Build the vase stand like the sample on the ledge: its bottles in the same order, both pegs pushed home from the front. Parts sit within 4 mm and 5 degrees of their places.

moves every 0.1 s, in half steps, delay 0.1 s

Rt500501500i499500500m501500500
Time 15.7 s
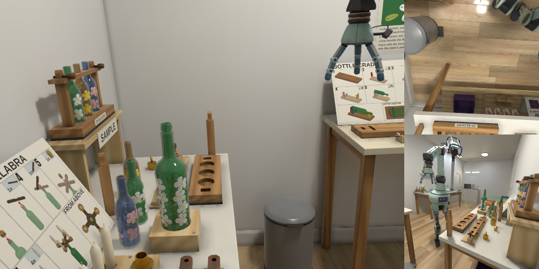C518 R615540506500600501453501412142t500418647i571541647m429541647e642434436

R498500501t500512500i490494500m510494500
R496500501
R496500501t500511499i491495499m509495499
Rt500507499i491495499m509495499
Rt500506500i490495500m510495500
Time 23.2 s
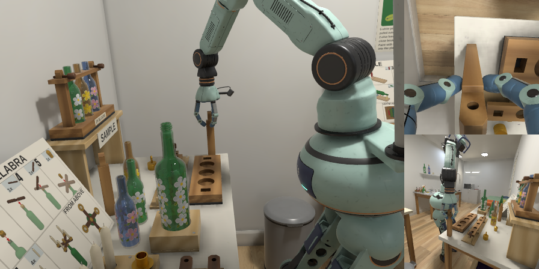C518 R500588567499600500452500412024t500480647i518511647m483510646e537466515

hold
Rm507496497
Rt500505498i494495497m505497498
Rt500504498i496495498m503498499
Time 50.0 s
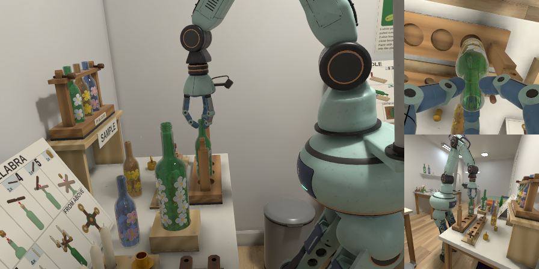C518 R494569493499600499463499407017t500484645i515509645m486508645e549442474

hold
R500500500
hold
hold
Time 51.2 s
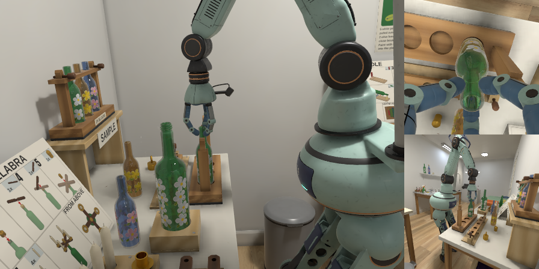C518 R495574493499600501463500407017t500484646i515509645m486507646e546444475

R500510500
R500510500
R500508500
R500506500
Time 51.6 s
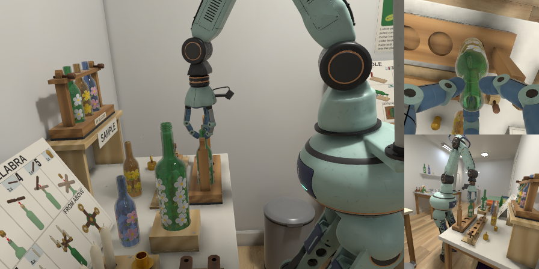C518 R494576493499600501463500407017t500484646i515509645m486507646e544444475

R500504500
hold
hold
Rt500509496i490493494m511494494
Rt500502499i498499499m502499499
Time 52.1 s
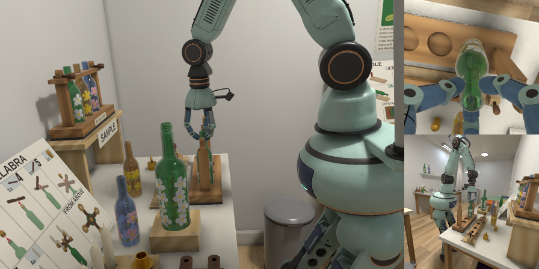C518 R494577493499600501463500407017t500484646i515509645m486508646e544445475

Rt500498500i501501500m499501500
Rt500496500i503502500m497502500
Rt500493500i506503500m493504500
Rt500492500i507504500m492505500
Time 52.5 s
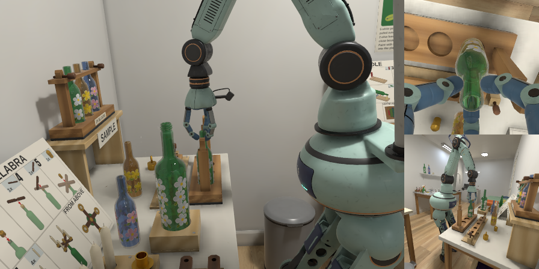C518 R494577493499600501463500407025t500479646i518510646m483510646e544445475

Rt500495501i504502501m495503501
Ri502501501
hold
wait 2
R500490500
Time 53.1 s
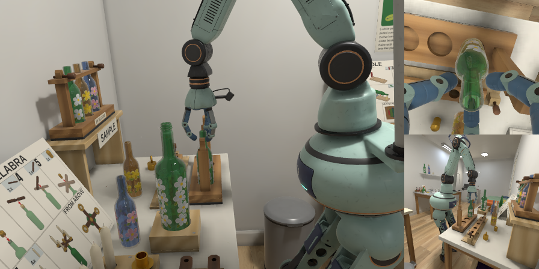C518 R494577493499600501463500407035t500474647i522513647m478513647e544445475

R500476500
R497456500
R492444499
R467450498
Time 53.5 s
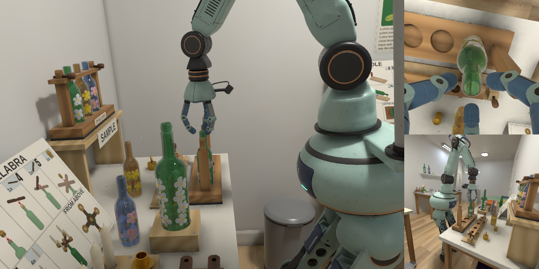C518 R494568492498600501463500407035t500474647i522513647m478513647e550442474

R440464500t500499500m499501500
R418482501
R403494500
R398502499
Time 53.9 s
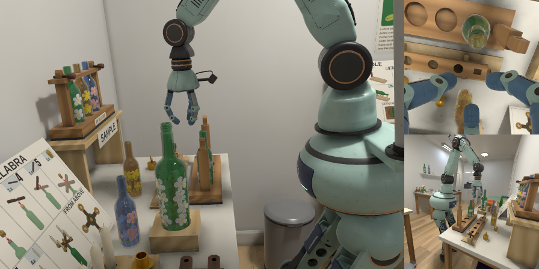C518 R477563492499600501463501407036t500473647i522513647m477513647e542446474

R398506499i501501500
R399506498498500501500
R398506499
R401508499
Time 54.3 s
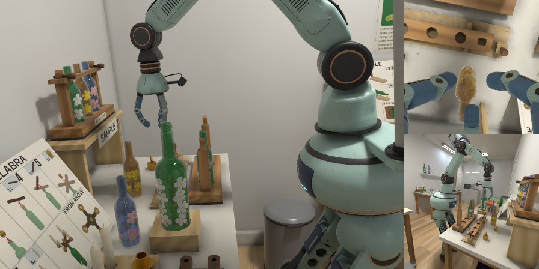C518 R455564492499600500463500407037t500473647i523514647m477513647e527456476

R403512500
R421524498
R439536499
R469536500
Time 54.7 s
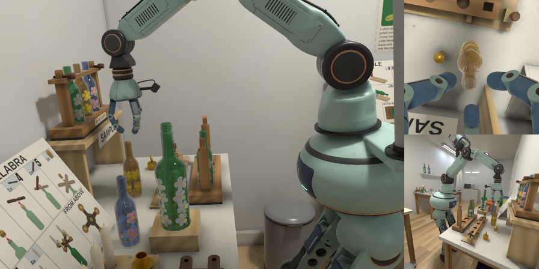C518 R437569492500600500463500407037t500473647i523514647m477513647e514470477

R490528501
R500514500
R503504500500500500500
hold
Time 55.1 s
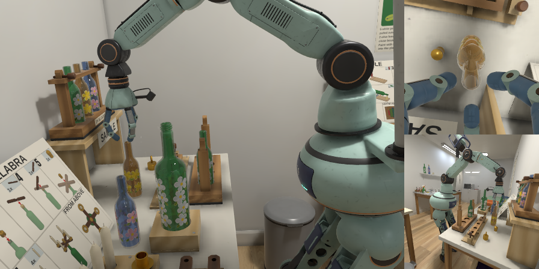C518 R436573492499600500463500407037t500473647i523514647m477513647e513472477

R500500500
R500500500
R500508500
R501518502
R501530502
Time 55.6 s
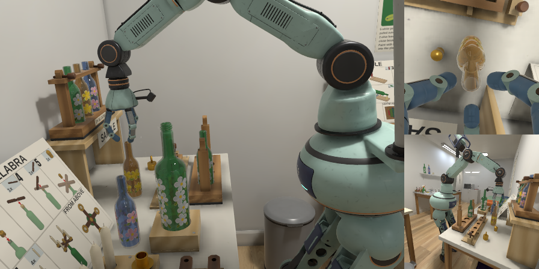C518 R436574492499600500463500407037t500473647i523514647m477513647e512473477

R501536502
R500528500
R498518501
R500510500
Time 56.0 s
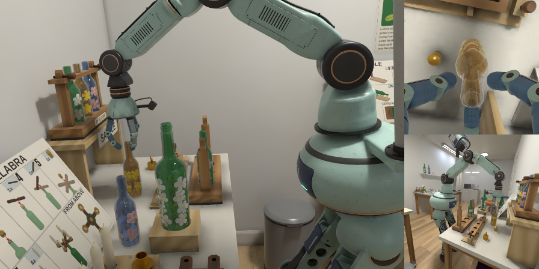C518 R436581492499600500463500407037t500473647i523514647m477513647e510476478

hold
hold
Rt500506500i495497500m505497500
Rt500512500i490494500m511494500
Ri490494500m510494500
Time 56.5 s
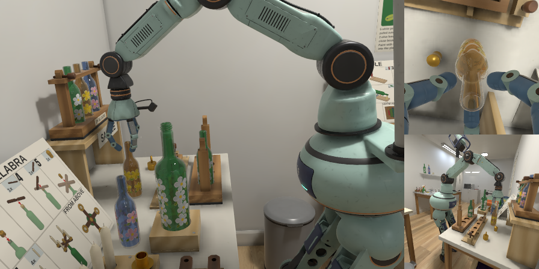C518 R436581492499600500463500407033t500476647i521513647m479512647e510476478

Rt500505498i494496497m506496497
Rt500509495i488493493m512493493
Rt500515492i482489489m519489488
Rt500516492i481490489
